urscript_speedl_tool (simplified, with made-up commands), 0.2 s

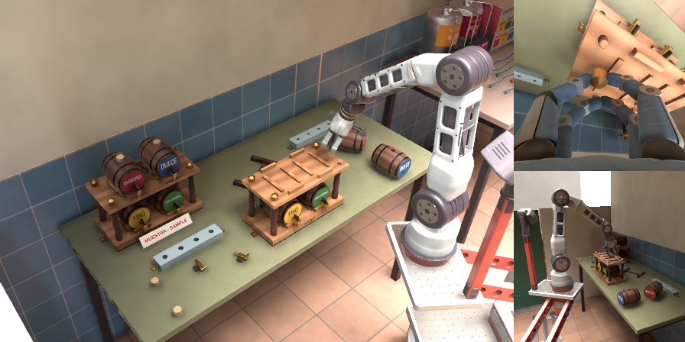R 252 1083 1481, -32 94 12, -35 0 -94, 16, tips 19 -16 145, 18 16 145, -18 7 142, -18 -3 140. Base. Camera 1329, 0 63 78, 100 0 0

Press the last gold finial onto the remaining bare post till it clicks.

speedl(in_tool([0.093, 0.023, -0.025, 0.00, 0.00, 0.00]), a=5)
rq_move(252)
set_thumb([0.000, 0.000, 0.000])
set_index([0.000, 0.000, 0.000])
set_middle([0.000, 0.000, 0.000])
set_ring([0.000, 0.000, 0.000])
set_base([0.000, 0.000, 0.00])
